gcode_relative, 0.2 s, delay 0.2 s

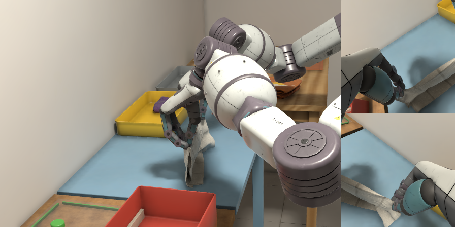R 651 -113 124, -11 0 -99, 99 -8 -11, 0, tips 22 51 154, 31 65 156, 10 62 156. L 667 96 122, -10 1 -99, -99 8 10, 0, tips 22 -51 152, 31 -63 155, 4 -57 153. Base. Camera 489 1359 645, 16 -93 -33, -99 -14 -6

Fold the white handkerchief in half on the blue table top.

T1 G91 G1 X27.5 Y-2.1 Z-24.1 A0.4 B5.4 C0.1 S0.0
T2 G91 G1 X26.9 Y-2.3 Z-23.8 A0.4 B5.7 C0.0 S0.0
